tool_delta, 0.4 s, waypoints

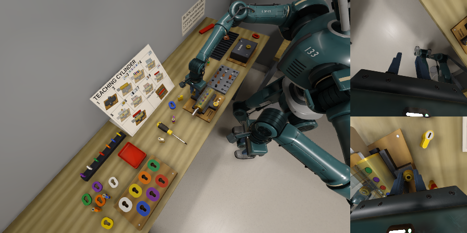R 62 765 557, -1 100 -1, -71 0 70, 26. L 224 600 179, 0 100 0, 7 0 100, 36. Base. Camera 823, -6 88 47, 100 7 0

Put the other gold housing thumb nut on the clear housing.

R500500502499500605474 L500500500500500500500 B500499500
